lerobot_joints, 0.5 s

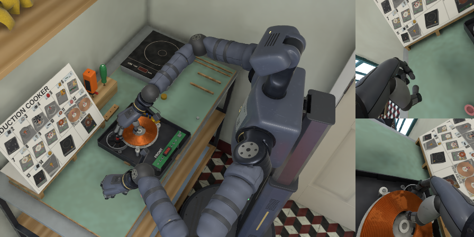R joints 69 26 -92 93 50 -46 35, 550 12 895, 0 3 -100, 72 69 2, 42, tips 15 18 124, 24 75 125, 6 75 125, -10 42 56, -22 42 51. L joints 65 74 -82 122 43 -61 64, 491 311 963, -1 1 -100, -100 -6 1, 6, tips 17 -31 106, 18 -63 108, 6 -43 74, -10 -40 66, -22 -39 59. Torso joints 757. Base. Camera 209 910 2253, 9 -61 -79, -96 -25 8
{"right_j1.pos": 69.1, "right_j2.pos": 26.2, "right_j3.pos": -91.9, "right_j4.pos": 92.7, "right_j5.pos": 50.2, "right_j6.pos": -46.1, "right_j7.pos": 34.9, "right_grip.pos": 44, "right_thumb_x.pos": 14.5, "right_thumb_y.pos": 18.0, "right_thumb_z.pos": 124.3, "right_index_x.pos": 23.6, "right_index_y.pos": 74.9, "right_index_z.pos": 125.2, "right_middle_x.pos": 6.2, "right_middle_y.pos": 75.4, "right_middle_z.pos": 124.8, "right_ring_x.pos": -10.1, "right_ring_y.pos": 42.0, "right_ring_z.pos": 56.0, "right_little_x.pos": -22.0, "right_little_y.pos": 41.9, "right_little_z.pos": 51.0, "left_j1.pos": 65.5, "left_j2.pos": 73.9, "left_j3.pos": -81.7, "left_j4.pos": 122.4, "left_j5.pos": 42.9, "left_j6.pos": -61.1, "left_j7.pos": 63.9, "left_grip.pos": 7, "left_thumb_x.pos": 17.1, "left_thumb_y.pos": -31.5, "left_thumb_z.pos": 106.4, "left_index_x.pos": 17.7, "left_index_y.pos": -62.6, "left_index_z.pos": 108.1, "left_middle_x.pos": 6.5, "left_middle_y.pos": -43.2, "left_middle_z.pos": 73.7, "left_ring_x.pos": -9.7, "left_ring_y.pos": -40.4, "left_ring_z.pos": 65.7, "left_little_x.pos": -21.5, "left_little_y.pos": -39.5, "left_little_z.pos": 59.3, "t1.pos": 756.6, "forward.pos": 0.0, "left.pos": 0.0, "turn_left.pos": 0.0}

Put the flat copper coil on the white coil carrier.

{"right_j1.pos": 68.9, "right_j2.pos": 26.1, "right_j3.pos": -92.0, "right_j4.pos": 92.5, "right_j5.pos": 50.1, "right_j6.pos": -46.1, "right_j7.pos": 34.9, "right_grip.pos": 29, "right_thumb_x.pos": 18.5, "right_thumb_y.pos": 47.0, "right_thumb_z.pos": 116.3, "right_index_x.pos": 22.0, "right_index_y.pos": 60.2, "right_index_z.pos": 122.2, "right_middle_x.pos": 5.2, "right_middle_y.pos": 62.4, "right_middle_z.pos": 121.8, "right_ring_x.pos": -10.1, "right_ring_y.pos": 43.0, "right_ring_z.pos": 56.0, "right_little_x.pos": -21.3, "right_little_y.pos": 41.1, "right_little_z.pos": 51.6, "left_j1.pos": 65.5, "left_j2.pos": 73.9, "left_j3.pos": -81.7, "left_j4.pos": 122.3, "left_j5.pos": 42.9, "left_j6.pos": -61.1, "left_j7.pos": 63.9, "left_grip.pos": 9, "left_thumb_x.pos": 17.7, "left_thumb_y.pos": -29.0, "left_thumb_z.pos": 109.4, "left_index_x.pos": 17.2, "left_index_y.pos": -65.7, "left_index_z.pos": 112.6, "left_middle_x.pos": 6.0, "left_middle_y.pos": -43.3, "left_middle_z.pos": 77.3, "left_ring_x.pos": -9.7, "left_ring_y.pos": -40.4, "left_ring_z.pos": 65.5, "left_little_x.pos": -21.1, "left_little_y.pos": -39.5, "left_little_z.pos": 58.9, "t1.pos": 756.6, "forward.pos": 0.0, "left.pos": 0.0, "turn_left.pos": 0.0}
